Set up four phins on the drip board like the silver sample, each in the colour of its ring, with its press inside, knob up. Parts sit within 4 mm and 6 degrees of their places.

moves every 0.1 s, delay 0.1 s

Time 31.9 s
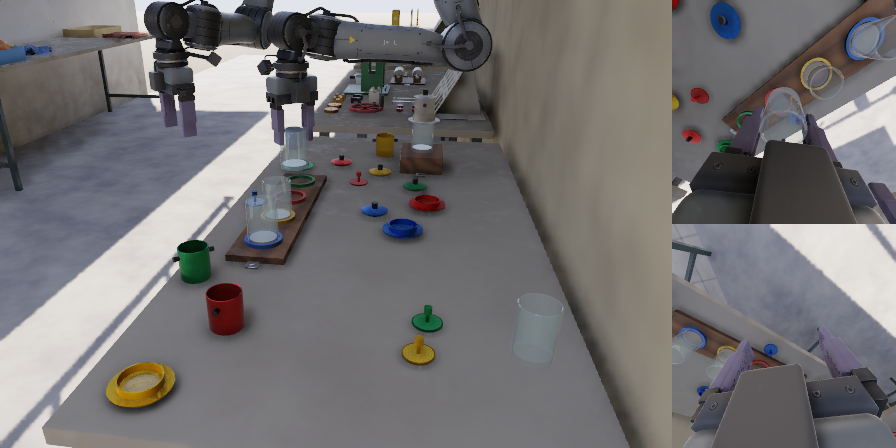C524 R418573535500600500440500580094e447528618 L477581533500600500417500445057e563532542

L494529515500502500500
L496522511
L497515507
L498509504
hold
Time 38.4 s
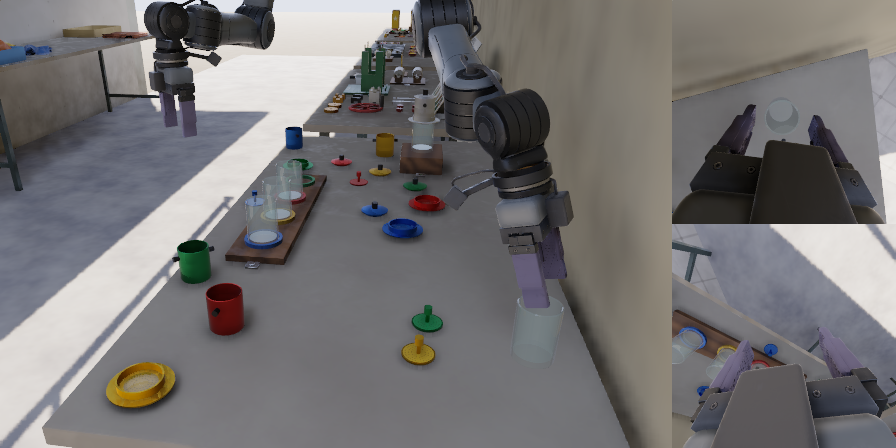C524 R418573535500600500440500580094e447528618 L570591403529594482446500416076e546518500

hold
L500505500
L500510500
L500516500
L500520500
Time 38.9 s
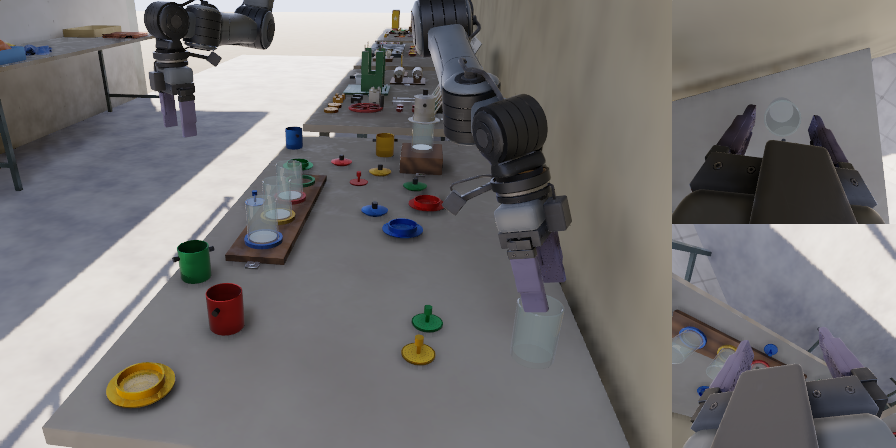C524 R418573535500600500440500580094e447528618 L570594403529594482445500416076e545517498

L500520500
L500516499
L500511500
L500506500
L500503500
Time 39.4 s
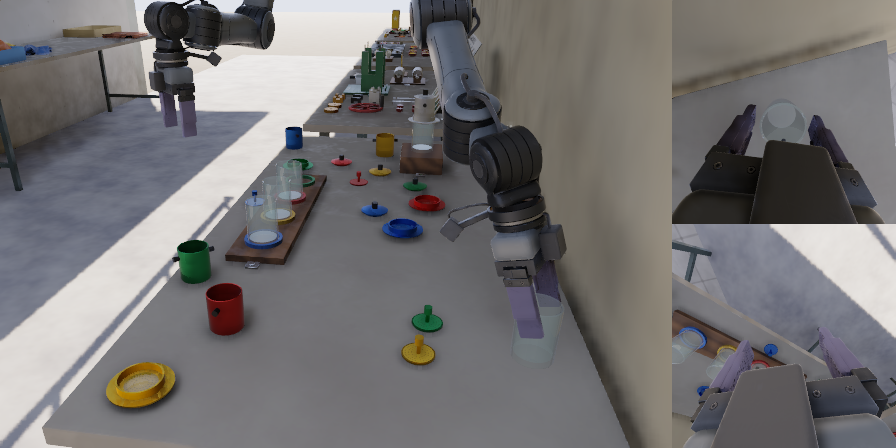C524 R418573535500600500440500580094e447528618 L570602403529594482446500416076e544514494

hold
hold
hold
L500500501500500500476
hold
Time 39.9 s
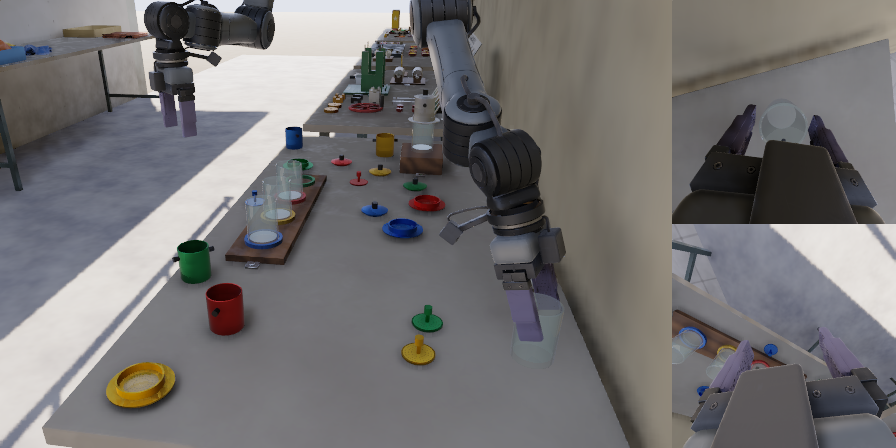C524 R418573535500600500440500580094e447528618 L570603403529594482445500416076e544513494

hold
hold
hold
hold
L500499499
L500494499500500500494
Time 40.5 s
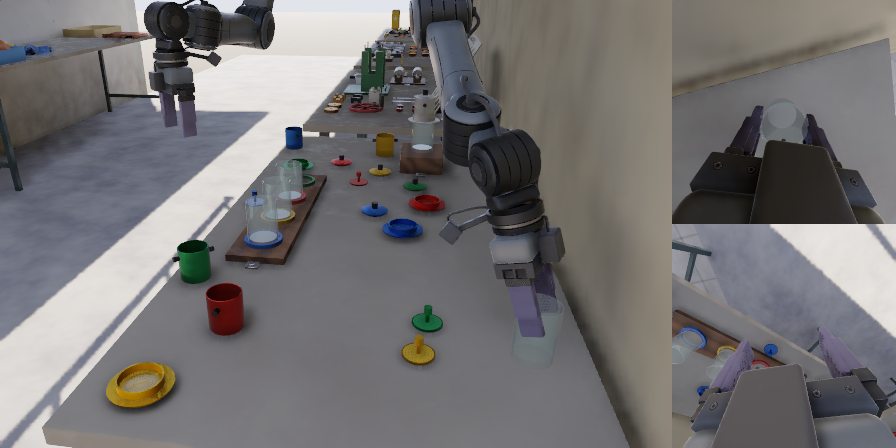C524 R418573535500600500440500580094e447528618 L570603403529594482445500416057e544514494

L500488501
L495483507
L489480515
L481480525
L474482533
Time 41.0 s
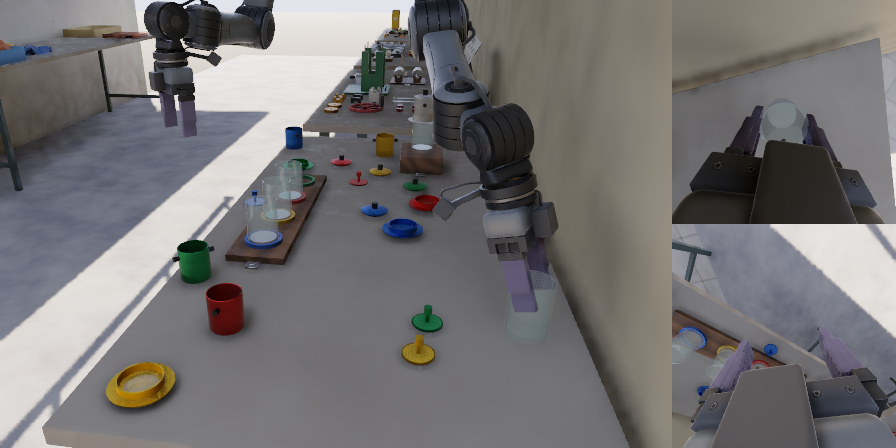C524 R418573535500600500440500580094e447528618 L565594409528594481445500416057e545523506

L470484538
L469485540
L468490541
L467497542
L467502543
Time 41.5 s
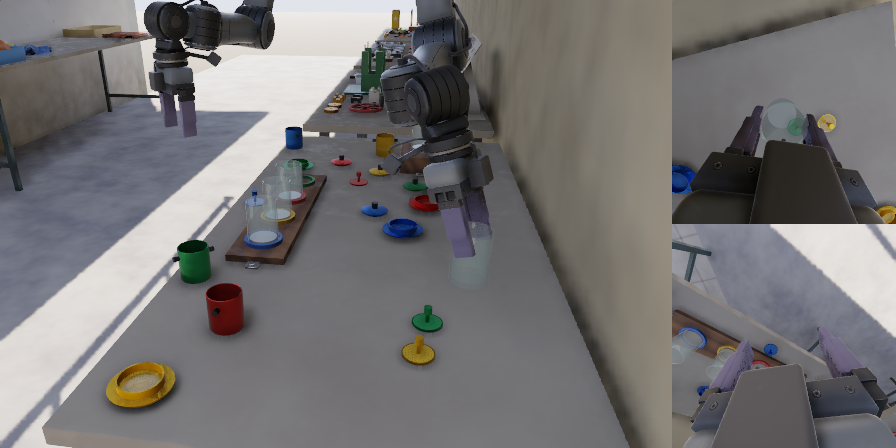C524 R418573535500600500440500580094e447528618 L547587431529594481445500416057e552531525

L467504543
L467505542
L468506541
L471507538
L474508534
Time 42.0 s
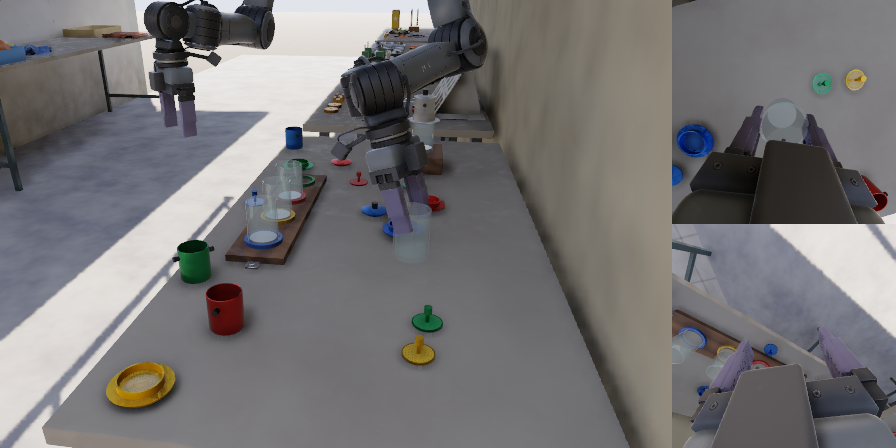C524 R418573535500600500440500580094e447528618 L531589452528594481445500416057e560531532

L479507528
L484505521
L489503514
L493502508
L497501503
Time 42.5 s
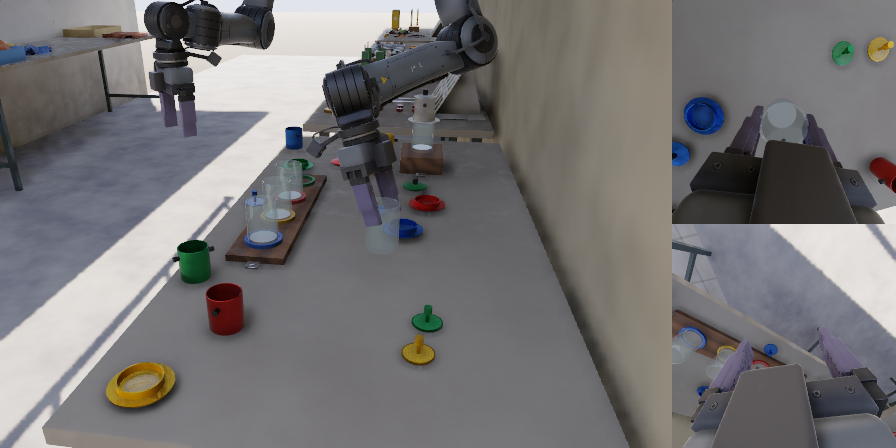C524 R418573535500600500440500580094e447528618 L521592464529594482445500416057e564529531

hold
L500500500
hold
B500499501
B499494508
B496484520
B494472535
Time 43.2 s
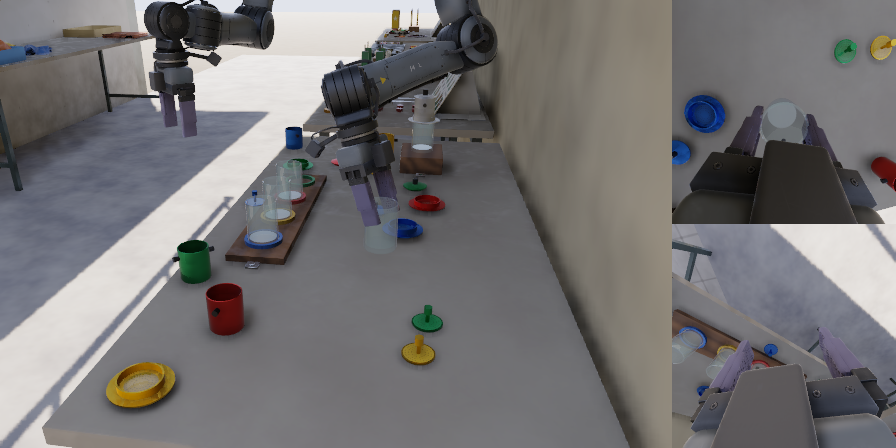C524 R418573535500600500438500579094e445528619 L523592466529594482447500415057e565529536

B492461548
B491453558
B490447565
B490444571
B490443572
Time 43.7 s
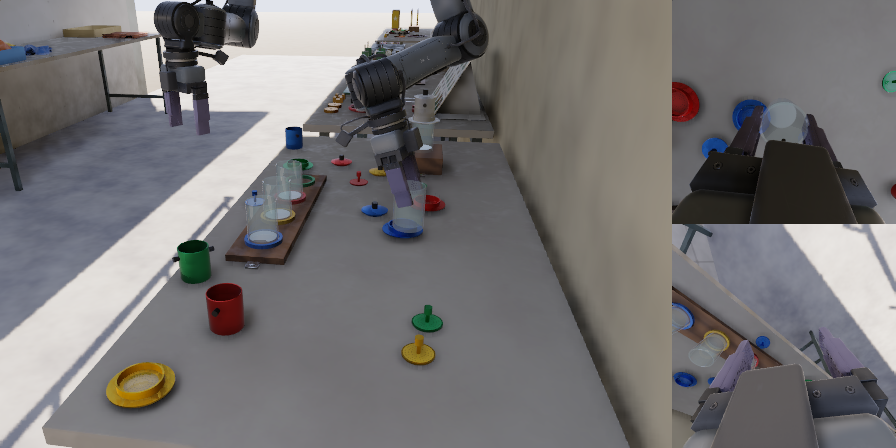C524 R423573539500600500423500564094e431528627 L540593494532594488466500406057e566530573

B490444570
B490448565
B491454558
B493462548
B495472535
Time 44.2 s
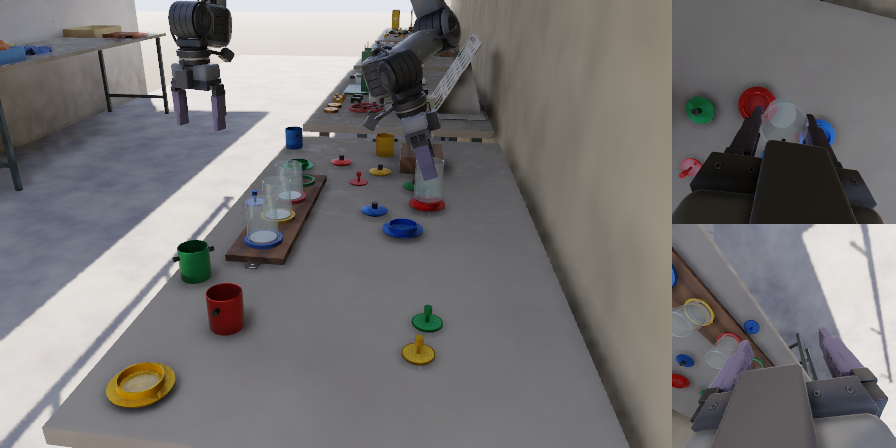C524 R427573546500600500410500543094e415528632 L552593530534594497490500401057e558530611

B497484521
hold
hold
hold
hold
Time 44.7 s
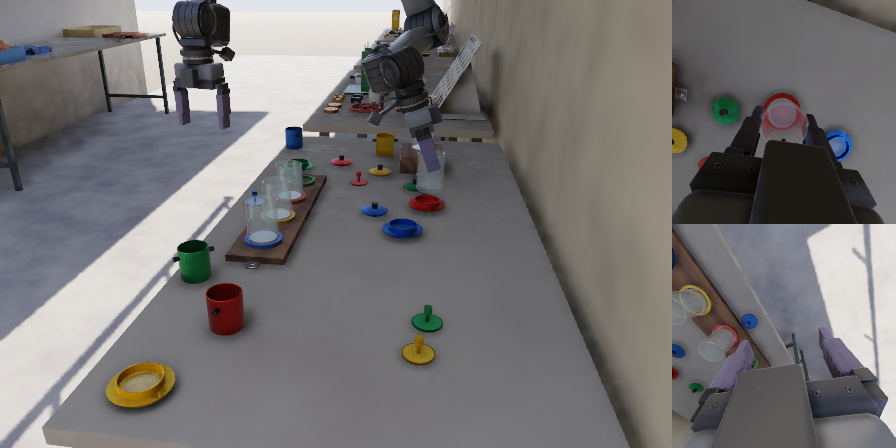C524 R428573546500600500408500538094e412528632 L553593537534594498495500400057e557529616

hold
hold
L496499501500502500500
L490498504500504500500
L480497508500507500500
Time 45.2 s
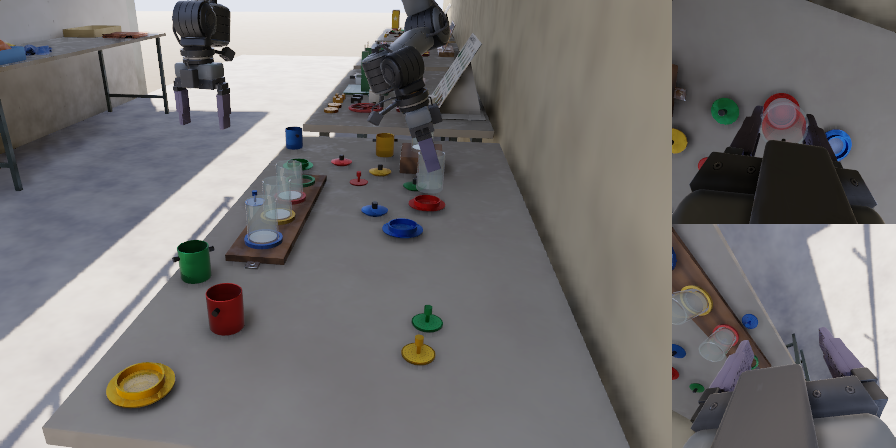C524 R428573546500600500408500539094e412528632 L552592538534594498493500400057e558529617

L472495511500511500500
L463495515500514500500
L457495517500516500500
L454497519500517500500
L453497518501517501500
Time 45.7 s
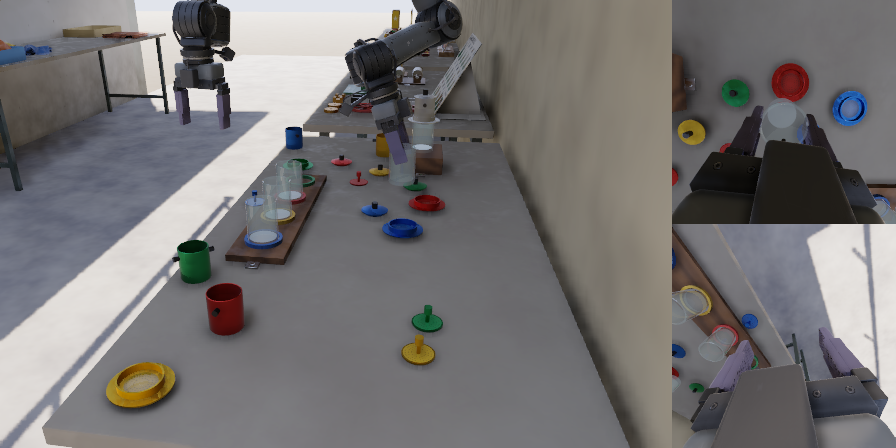C524 R428573546500600500408500539094e412528632 L533590545533594489469500405057e566525614

L453498518501517501500
L453500518500517501500
L454501519500517500500
L453501519500517500500
L452503517500518501500
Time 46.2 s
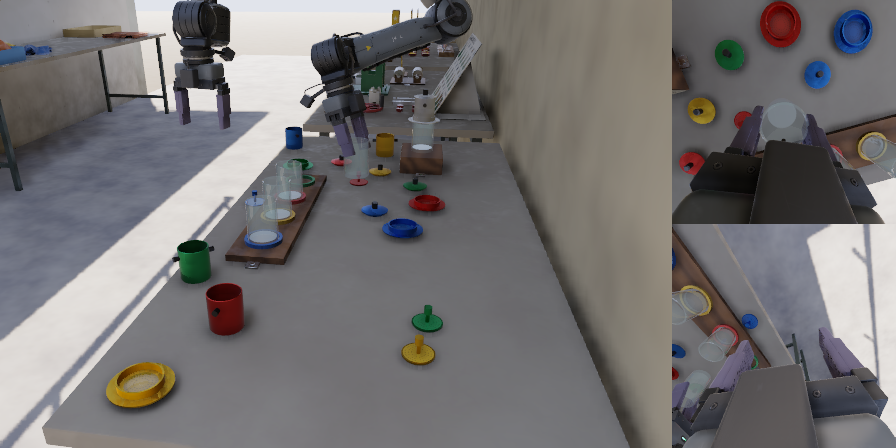C524 R428573546500600500408500539094e412528632 L510590554529594481443501418057e567523604

L453504517500517501500
L457505517500515501500
L462504514500514500500
L469504512501511500500
L477504509501508500500
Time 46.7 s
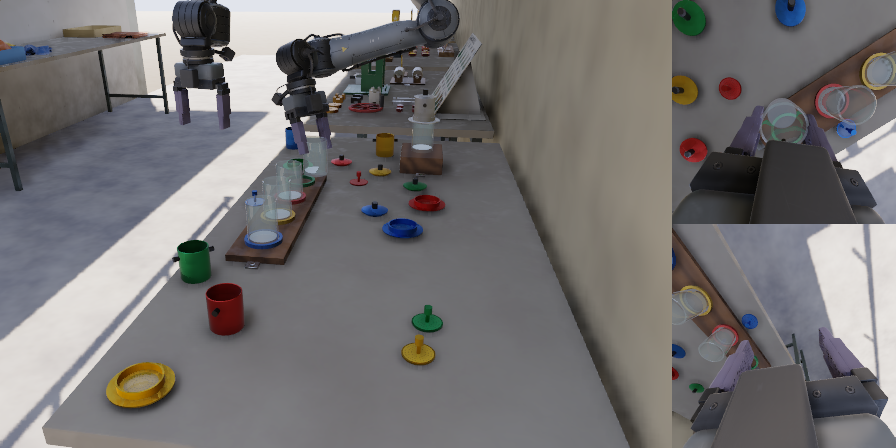C524 R428573546500600500408500539094e412528632 L485593564521594472419500441057e556525593

L485504506500506501500
L491502503500504501500
hold
hold
L500500500
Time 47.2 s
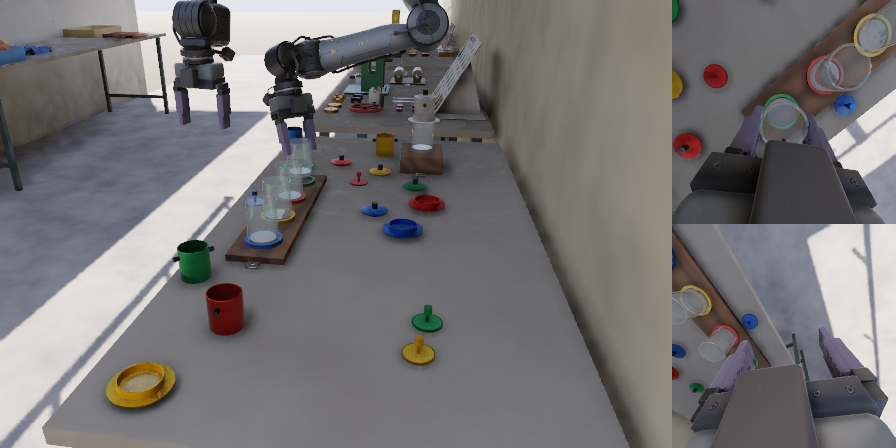C524 R428573546500600500408500539094e412528632 L479594566518594472415500447057e553526594

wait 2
L500503500
L500506500
L500509500
L500511499
L500509500
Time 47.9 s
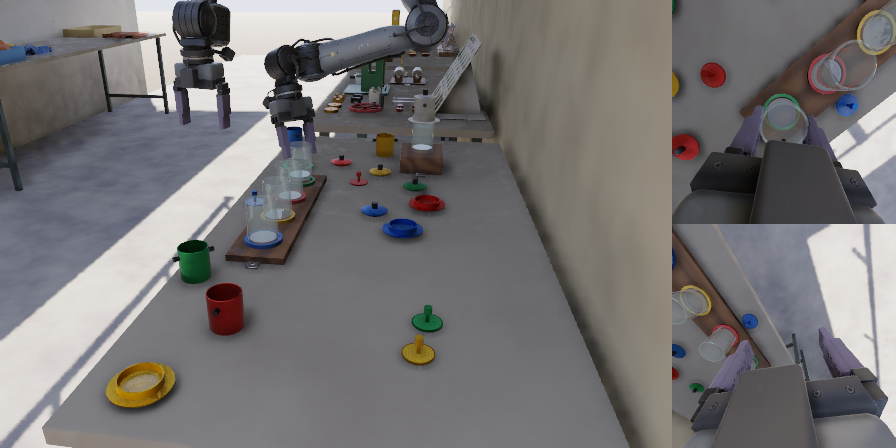C524 R428573546500600500408500539094e412528632 L479598566518594472415500447057e552528597

L500505500
hold
hold
L500501500500500500519
hold
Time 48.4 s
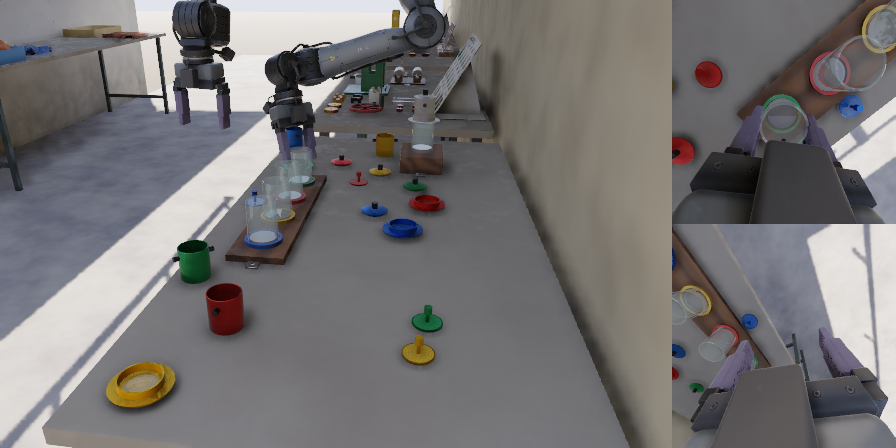C524 R428573546500600500408500539094e412528632 L479600566518594472415500447057e552528598

hold
hold
hold
hold
L500499500
L500494500
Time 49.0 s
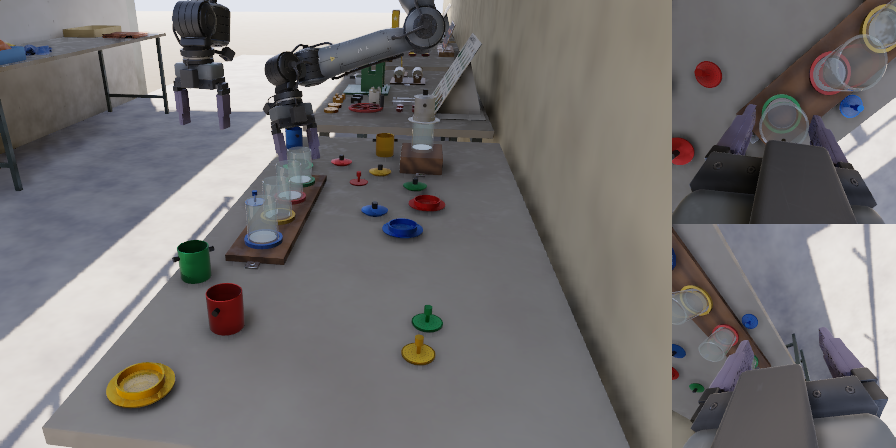C524 R428573546500600500408500539094e412528632 L479600566518594472415500447076e552528598

L500488500
L500479499
L501472499
L505474494
L511481488
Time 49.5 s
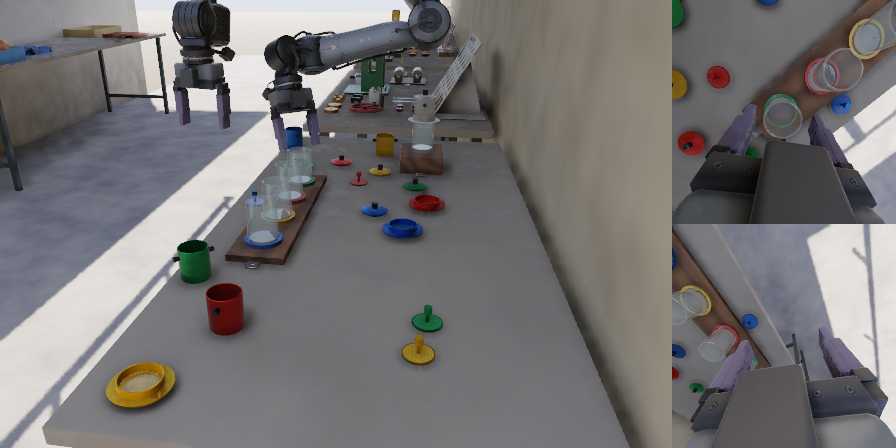C524 R428573546500600500408500539094e412528632 L479590566518594471415500447076e554525592

L519488478
L527493469
L531496463
L533498461
L533502460
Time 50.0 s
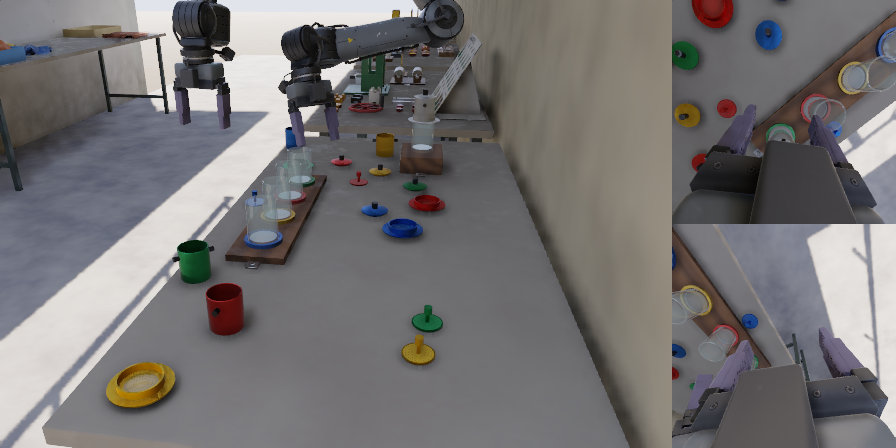C524 R428573546500600500408500539094e412528632 L492584550518594472415500447076e561524598

L534506460
L534511460
L534516461
L533519462
L532520462
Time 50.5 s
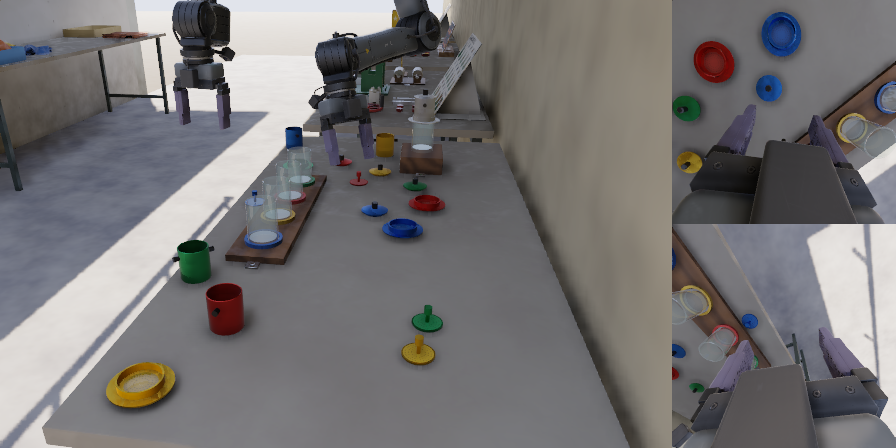C524 R428573546500600500408500539094e412528632 L513591527518594472415500447076e547533618

L532520462
L531520463
L527520466
L523518470
L519515475
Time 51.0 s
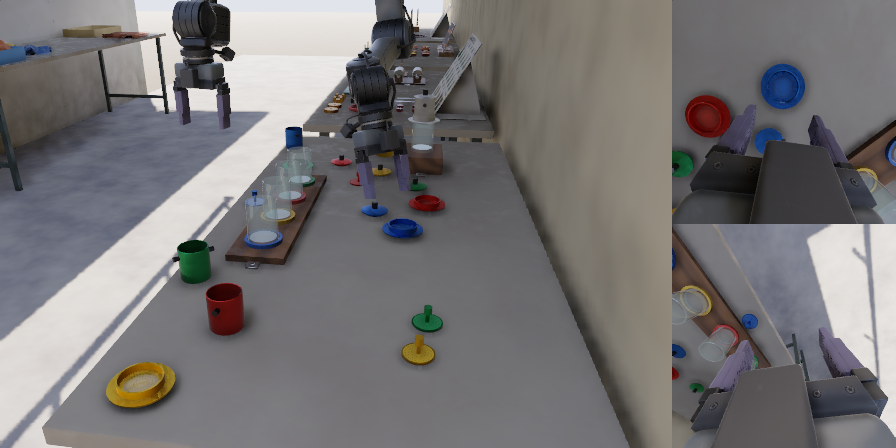C524 R428573546500600500408500539094e412528632 L530602509518594472415501447076e534535611

L514512481
L509508487
L505505492
L502502496
hold
